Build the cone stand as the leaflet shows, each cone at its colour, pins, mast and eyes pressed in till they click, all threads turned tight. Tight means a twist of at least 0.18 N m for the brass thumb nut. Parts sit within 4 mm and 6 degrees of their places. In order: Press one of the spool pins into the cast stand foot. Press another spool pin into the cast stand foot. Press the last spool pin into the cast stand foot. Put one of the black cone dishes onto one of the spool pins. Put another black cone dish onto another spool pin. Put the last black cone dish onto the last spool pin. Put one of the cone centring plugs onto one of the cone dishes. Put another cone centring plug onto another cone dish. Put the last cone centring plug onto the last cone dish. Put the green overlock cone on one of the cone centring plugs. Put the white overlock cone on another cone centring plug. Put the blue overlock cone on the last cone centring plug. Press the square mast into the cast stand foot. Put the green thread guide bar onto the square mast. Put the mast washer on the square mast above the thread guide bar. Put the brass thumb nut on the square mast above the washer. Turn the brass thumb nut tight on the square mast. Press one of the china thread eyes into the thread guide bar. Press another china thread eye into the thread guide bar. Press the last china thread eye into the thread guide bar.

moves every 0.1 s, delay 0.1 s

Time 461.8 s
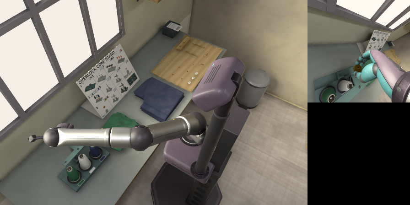C553 R393780402500600499490501600021t514529624i524564625m506566625r490542556l478542551e488724373

hold
hold
R502498501500491500500t503526491i498488496m500488495e504498494
R502498500500481500500t500506498i500497499m500497499
R502498500500465500500t500499500i500502500m500502500
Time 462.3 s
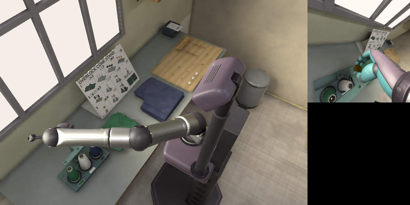C553 R393780402500600499483501599022t515528624i524564625m506566625r490542556l478542551e490723372

R502498500500453500500t499497500i500503500m500504500
R502498500500445500500t499493500i500506500m500506500r500500501l500500501
R502499500500443500500i500506500m500506500r500500503l500498503
R502500500500442500500t500496500i500503500m501501500r500499504l501497504
R502501500500441500500t501500500r500498507l501499503
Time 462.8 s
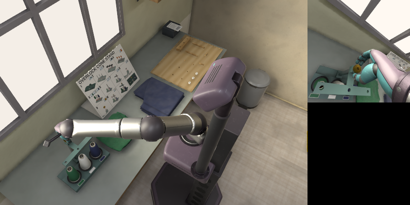C553 R393780402502600499420503560036t514521624i524571625m506573625r490542559l478540554e501705378

R502500499500441501500r500500504l500500502
R502499499500441501500r500500503l500500502
R502497499500442501500t500501500r500500502
R502496500499443501500r500499503l500500502
R501495500498452502500r500500502
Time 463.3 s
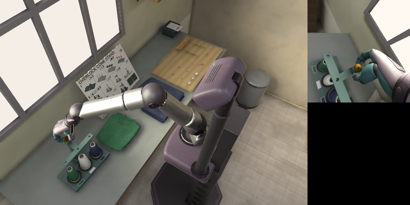C553 R394780402503600502402504479034t515522624i524571625m507571625r490541565l478540557e501695410

R501496500498463502500r500500501l500500502
R501497499499478501500
Rl501499502
R502499500499497500500
hold
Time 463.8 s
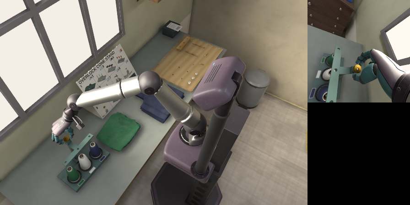C553 R393780402501600502415502448034t515522624i524571625m507571625r490541566l479539560e498697421

hold
R501499500t500505500i500496500m500496500
hold
Rt500505500i500496500m500496500
Rt500499500i500496500m500496500
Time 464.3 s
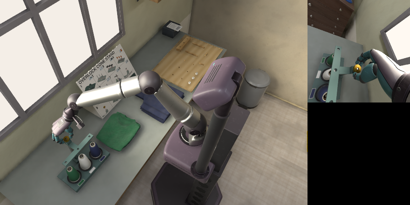C553 R393780402501600501415502448027t515525625i524567625m507567625r490541566l479539560e498697422

Rt500499500i500496501m500496501
Ri500496500m500501500
Rt500503500i500499500m500499500
Rt501518496i499494498m499493497r500500499l500500499
Rt503529491i498488496m499487495r500500497l501500497
Rt503528490i498487495m499487494
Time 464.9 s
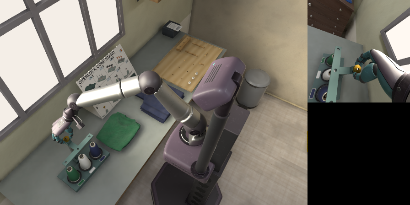C553 R393780402501600501415502448023t515527625i524564626m506565625r490541565l479539559e498697422

R501499500500501500500t503528490i498485495m500486494r500500497l501500497
R501499500500506500500r500500497l500500497
R501498500500512500500
R501499500500522500500m499486495r500500497l500500498
R502499500500531500500l500501498
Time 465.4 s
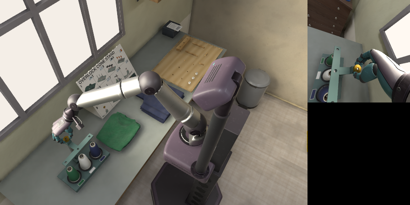C553 R393780402502600501411502455021t514527624i525563625m507564625r490540560l479539555e499696418

R502499500500536500500r500501497
R501499500500538500500t505532487i497485494m499484493l500501498e509499446
R501499501500538500500t506535485i496483494m499482492
R501499501501539500500t506538483i496481493m499480491r499501498l500501499
R501499501501539500500
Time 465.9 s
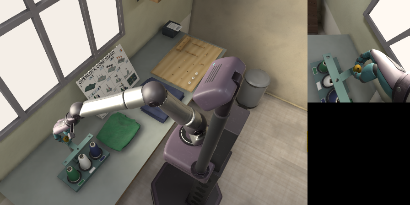C553 R393780402502600499400502506021t514528624i524563625m506564625r491541557l479540552e503695397

R501499500501539500500i497480492r499501499l500501499
R501499501501539500500r500501499
R501499501501539500500
R502499501501539500500
R502499501500539500500t508538483
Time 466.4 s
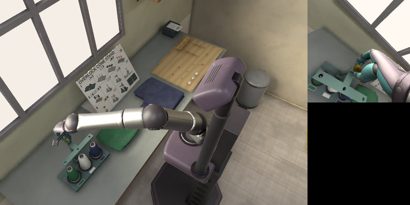C553 R393780402502600499420502560021t512528624i523563625m506565625r490543556l478542551e501705378

R502499501500539500500
R502499501500539499500
R502499501500539499500t510538482
R502499501500537499500
R503499501500532500500t513538483i497482493m498479490
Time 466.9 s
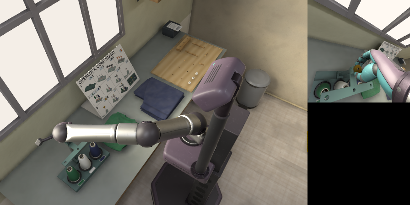C553 R393780402501600498465502594021t510528624i524562625m507565626r490543556l478542551e492719372

R503499501500524500500
R502499500500490500500t515539482
R502498500
Rt517539482
hold
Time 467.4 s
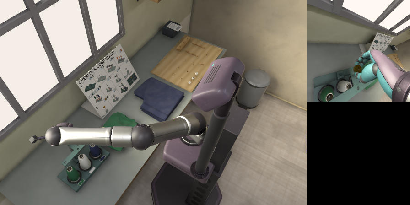C553 R393780402501600498470502596020t512528624i524563625m503564625r490543556l478542551e492719372

Ri497480492m502481491
R501499500500502500500
R501499500500504500500
R500499500500508500500
R500499500499511500500
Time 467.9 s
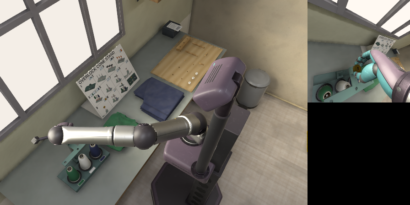C553 R393780402501600499474502596020t514528624i526562625m506564625r490543556l478542551e491720372

R500499500499513501500
R500499500500511501500
R501499500500508500500
R501499500500505500500t515538482m498479490
hold
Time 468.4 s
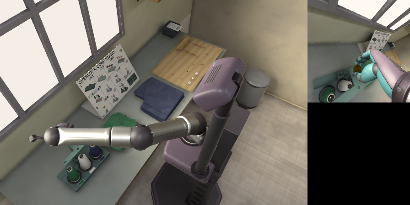C553 R393780402501600498486502599020t511528624i526562625m507565626r490543556l478542551e488724373

hold
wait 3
R502498501t505520494i497490497m502489496
R502497501t499500500i500499500m500499500
Rt500498500i500502500m499502500
R502496501t501497500i500504500m499504500
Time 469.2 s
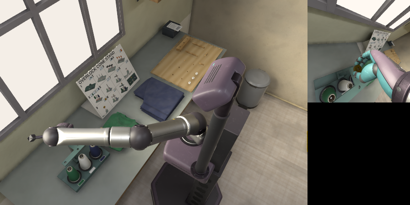C553 R393780402500600498487502599022t515527624i525562625m503566626r490543556l478542551e488724374

R502494500t501492499i500511499m500510499r500499502l500499501
R502490501t500492500i500511500m502508500r500498506l501498505
R501485500t499495500i499507500m503503500r500499504l500499504
R501481501t499500501r500499503l501498504
R502482500t500501500i499499500r500499505l500499504
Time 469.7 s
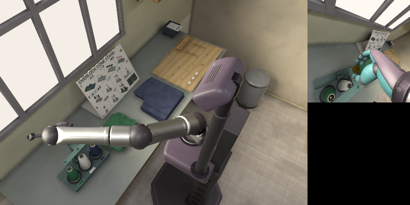C553 R393776402500600498488502599040t515519624i525574625m505574626r490541560l478540555e488723375

R502485500m501500500
Rt500501500r500500504l500501503
Rl501500502
hold
hold
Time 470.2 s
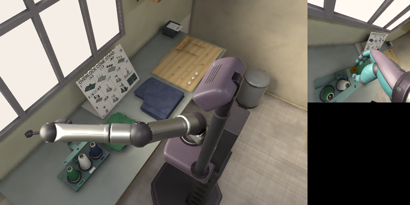C553 R393772402500600498488502599038t515520625i524573625m506573626r490540566l479539560e488722376

hold
Rt500497500i499505501m500496498
Rt500487501i497516502m499482487
Rt500476501i494523501m499473469
Rt500473498i493524498m500476460
Rt500481497i494517496m501489468
Rm501497483
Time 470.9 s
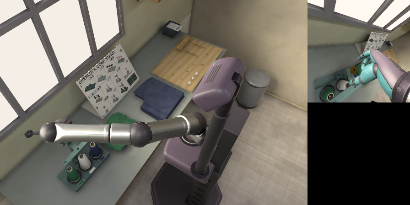C553 R393772402500600498488502599063t515494625i517601626m505544588r490540566l479539560e488722376

Rt500496499m501499493
Rm500500495
hold
R502498501t500505501i500494500m500501498
R502492501t500512501i500488500
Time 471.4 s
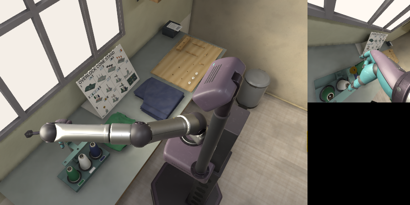C553 R393772402500600498488502599070t515488623i515602625m506543574r490540566l479539560e488722376

R503486502t500514501
R508483506t500512498i500489490
R515485512t500510492i501487482
R526491521t501513483i501490484
R535497528500501500500i501491492
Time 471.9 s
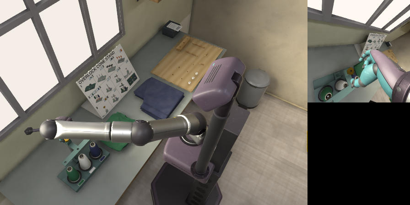C553 R395767405500600498488502599038t516508619i516579612m506544574r490540566l479539560e492717375

R544505536t501511490i501491499e534472489
R549510539501502500500t500510497i500495500e535473490
R551514542t500506499i500500499e534474493
R552515543501502500500t500503499i501494498m500500499r500500499l500501499e531475498
R552516543t500499500i500497500m499500500r499500500l500501500
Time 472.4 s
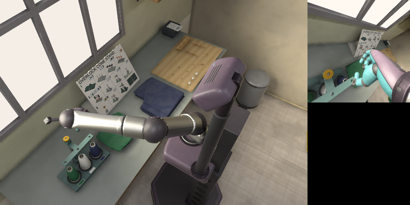C553 R416771422500600498490502599019t517523607i517570607m506544574r490540566l479539560e507704372

R552516543501502500500t500501500m500500501r500500501
R552516542t500504499i500497499m500500499r500500499l500500499
R551516542501502500500t501512496i502489496m500500497r500500497l500500497
R551516542501502500500t501501500i500501500m500500501r500500501l500499500
R551516543501503500500t500497501i499505502m500500502r500500501l500500501
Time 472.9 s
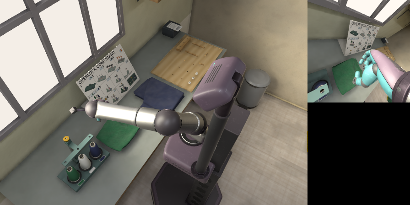C553 R436777439500600499492501600007t517530604i518561605m506543572r490540564l478540558e517696375

R552516542r500500502
R552516542502502500500
R552516542502502500500
R552517542
R551516542501503500500
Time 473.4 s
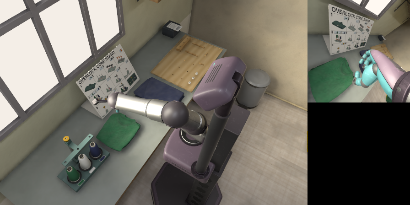C553 R457785457500600501495499600016t517525606i517569608m506543574r490540566l478539559e522691380

R552516543
R551516543501503500500
R551517542501502500500
R551517542502503500500
R552516542
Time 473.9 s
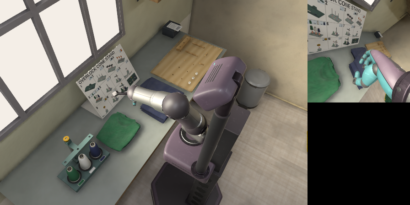C553 R479792475500600502498498600016t517525606i517569608m506543574r490540566l478539559e521688388

R552516542501503500500
R552516543501502500500
R551517543501503500500
R551517542502502500500
R551516542502503500500
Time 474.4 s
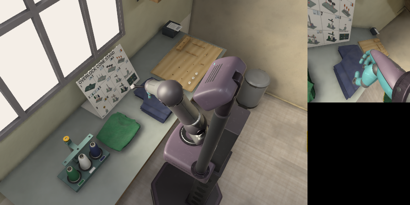C553 R500799493500600503502497600016t517525606i517569608m506543574r490540566l478539559e515686405

R552516542
R552516543501502500500
R552516543501502500500
R552516543501503500500
R552516542
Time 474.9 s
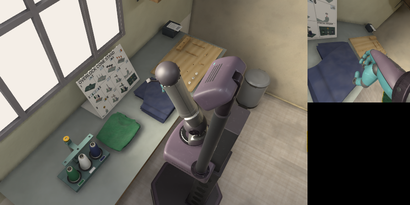C553 R524807514500600505505495600016t517525606i517569608m506543574r490540566l478539559e517686432

R553516542501502500500
R553516542501502500500e521513557
R553516542501503500500e522516554
R552517541
R551518541501502500500
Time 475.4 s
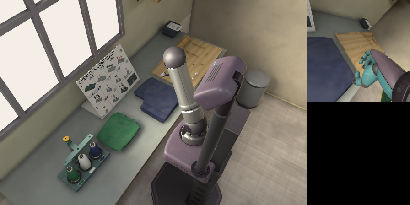C553 R543814530501600505508495600016t517525606i517569608m506543574r490540566l478539559e527691457

R550521540
R547526538502502500500
R543530534
R533533526
R523532518
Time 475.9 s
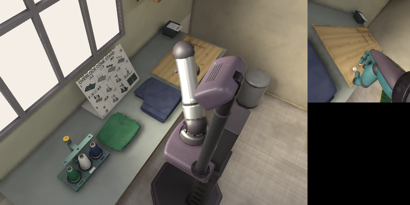C553 R565826548501600506510494599016t517525606i517569608m506543574r490540566l478539559e538703476

R513527509501501500500e496527524
R507519504e492521516
R502511500e492512508
Re496506503
hold
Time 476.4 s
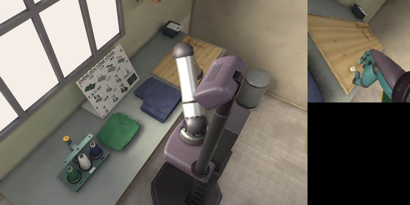C553 R568835551501600507511493599016t517525606i517569608m506543574r490540566l478539559e537711483

hold
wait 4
R499499498
hold
hold
hold
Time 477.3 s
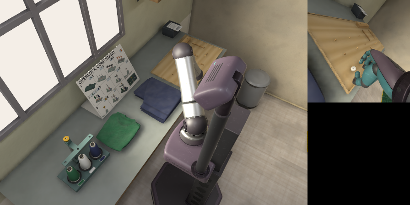C553 R568835550501600507511493599016t517525606i517569608m506543574r490540566l478539559e536711483

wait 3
R499507500
R499514502
R499518502500499500500
R500517501
R500513499
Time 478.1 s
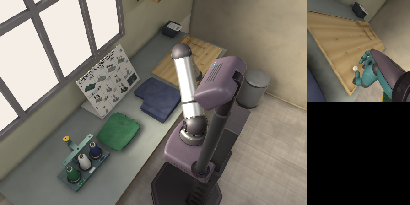C553 R567840551501600507510493599016t517525606i517569608m506543574r490540566l478539559e535716486

R500508499
R500505499
hold
hold
hold
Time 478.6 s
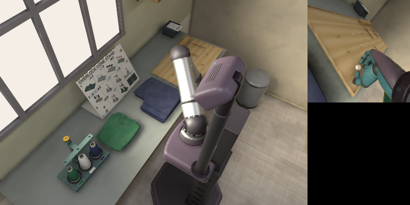C553 R567843551501600507510493599016t517525606i517569608m506543574r490540566l478539559e534718488

Rt501505500i501495500
hold
Rt500504500i500495500
Rt500502500i500495500
Ri501495500
Rt500502500i501495500
